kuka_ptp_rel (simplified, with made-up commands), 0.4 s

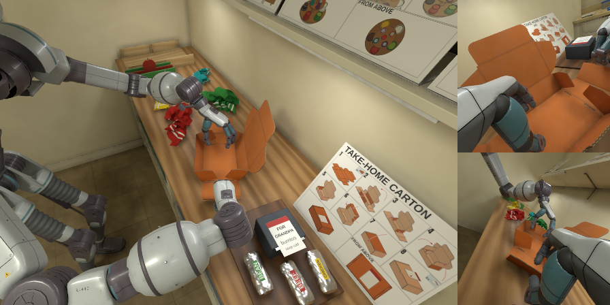R joints 74 42 -43 77 111 -78 -71, 766 -201 921, 0 34 -94, 0 94 34, 13, tips 24 34 133, 26 82 136, 8 54 93. L joints 67 38 -42 108 45 -71 36, 760 95 934, 1 -23 -97, -96 26 -7, 66, tips 21 -17 153, 30 -103 155, 6 -104 154. Torso joints 462. Base. Camera 748 -696 1659, 5 71 -70, 100 -6 2

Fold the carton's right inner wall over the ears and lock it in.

R: GRIP(13.1)
L: PTP_REL {A1 -3.15, A2 -0.76, A3 -0.88, A4 -2.64, A5 -2.43, A6 4.30, A7 -1.33}
L: GRIP(72.0)
L: SET_thumb({thumb_x 1.0, thumb_y 0.5, thumb_z 0.0})
